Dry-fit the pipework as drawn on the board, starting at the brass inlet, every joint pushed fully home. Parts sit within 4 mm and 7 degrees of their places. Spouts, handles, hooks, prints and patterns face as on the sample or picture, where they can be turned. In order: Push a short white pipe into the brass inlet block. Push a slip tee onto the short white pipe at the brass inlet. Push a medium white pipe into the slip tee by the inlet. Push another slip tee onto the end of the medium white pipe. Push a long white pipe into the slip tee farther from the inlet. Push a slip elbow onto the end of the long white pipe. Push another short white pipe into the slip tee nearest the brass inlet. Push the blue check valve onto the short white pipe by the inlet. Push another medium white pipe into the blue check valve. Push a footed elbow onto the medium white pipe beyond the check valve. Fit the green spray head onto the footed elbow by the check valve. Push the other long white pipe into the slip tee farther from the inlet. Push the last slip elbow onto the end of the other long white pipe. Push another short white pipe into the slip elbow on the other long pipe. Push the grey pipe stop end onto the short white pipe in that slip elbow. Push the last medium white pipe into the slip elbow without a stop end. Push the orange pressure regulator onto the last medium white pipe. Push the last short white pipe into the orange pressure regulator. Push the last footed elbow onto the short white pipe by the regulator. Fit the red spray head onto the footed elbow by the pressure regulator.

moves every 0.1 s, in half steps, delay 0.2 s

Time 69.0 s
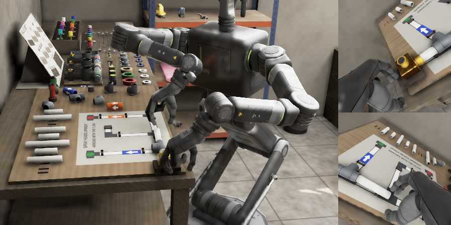C523 R498666624503598482401500485042t515518625i524575625m506575625r490540566l479539560e461604679 L512672549500600501599499515044t515483624i523423626m507424625r490460566l479461560e605636581

R502520507498500499500e498512499
hold
R501502503
hold
hold
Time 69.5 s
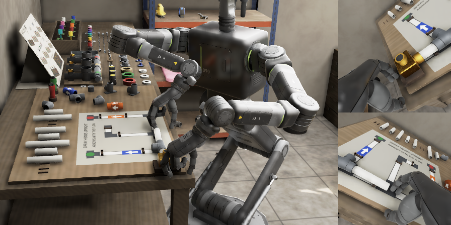C523 R499672627503598479401500485042t515518625i524575625m506575625r490540566l479539560e458607681 L512674549500600501599500515044t515483624i523423626m507424625r490460566l479461560e605637582

R501498498 L497496507
R501498492 L494496515497500501500
R504500482 L495498519
R505500476 L497498520
R504498478 L497498518i501500500
R503498480 L497498518
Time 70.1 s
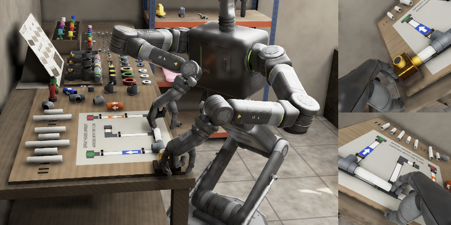C523 R500673625503598480401500485042t515518625i524575625m506575625r490540566l479539560e460608680 L511674550500600499599500515044t515483624i523424625m507424625r490460566l479461560e606637582

R505498481i502500500 L496498518
R506498479498496499500i503500501
R506498479i504500501 Li504501500
R504498478i506500501
R504498478 Li505501500
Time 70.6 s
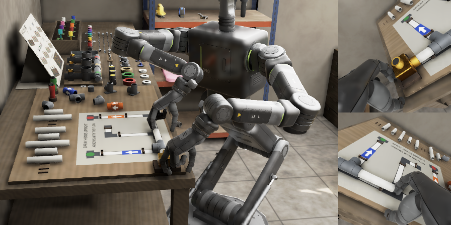C523 R500673622502598480401500487042t515518625i519576625m506575625r490540566l479539560e461608678 L511674551500600499599500517044t515483624i520423625m507424625r490460566l479461560e607637582

R505498476i507500501 L494498515
R505500474i508500501 L495498519i506502500
R506500472i509500501 L494500521
R507500477i509501500 L494500521
R507500481i510502500 Li507503499
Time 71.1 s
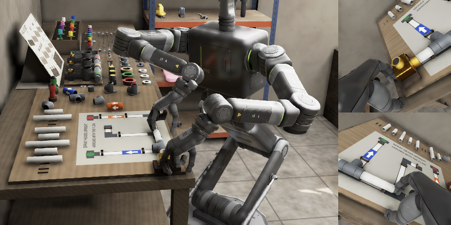C523 R500673620502598480401500488042t515518625i519574625m506575625r490540566l479539560e463609677 L511674551500600499598500517044t515483624i521423625m507424625r490460566l479461560e607637582

hold
R505500481i511501501
Li508504500
R504500482i511501501
R505500493i512502501 L495500513
R502498507 L499502504i508505500
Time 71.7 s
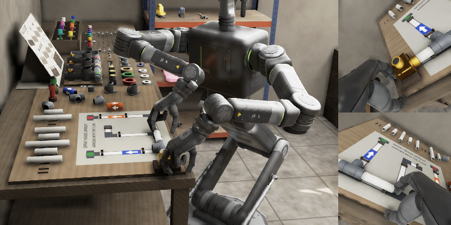C523 R500673619502598480401499489042t515518625i520574625m506575625r490540566l479539560e463609676 L511674551500600498598500519045t515483624i522422625m507424625r490460566l479461560e607637582

R500498517i512502500 L501502496
R498496523 L503502491
R499496521i506502500e492490510 L503500491i503505499
R497494514i501501500 L502498494e493494497
Ri498501500 L499496497i498501500
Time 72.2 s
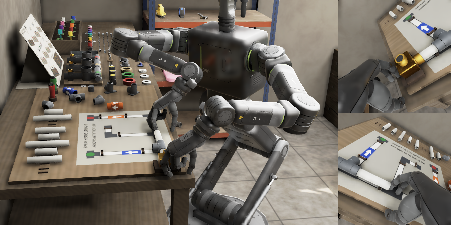C523 R500673623503598479401500486042t515518625i533575625m506575625r490540566l479539560e460609678 L512674548499600500599501516044t515483624i530424625m507424625r490460566l479461560e606638582

Ri492500500 Li495497501
Ri492499500 L499498504i495496501
Ri494499500 Li496497500
Ri497499500
hold
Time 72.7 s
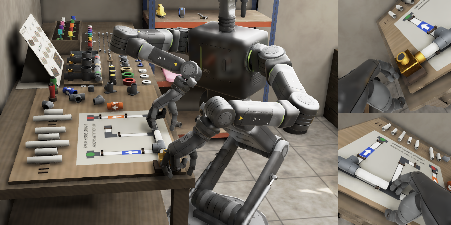C523 R499673624503598479401500485043t515518625i526576626m506575625r490540566l479539560e460607680 L512674547500600500599500515044t515483624i526424626m507424625r490460566l479461560e605637582

Li499500500
L499496504
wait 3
R501490503t500495500i500505500m500505500
R499480504t500489500i500511500m500511500
R492464510500496500500t500484500i500516500m500516500
R481452516502490501500t500486500i500513500m500513500
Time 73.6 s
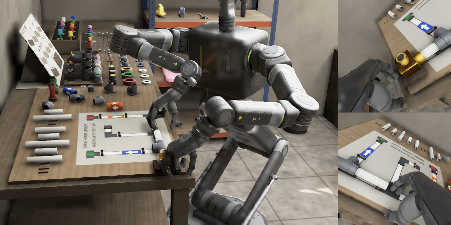C523 R499672624503598479401500485047t515516625i524578626m506578625r490540566l479539560e459607680 L511674548500600500599500515044t515483624i524424625m507424625r490460566l479461560e605637582

R460454532502478501500
R442466547504468501500
R429480559504462501500t500499500
R426488560504458501500e437492624
R426494560506458502500
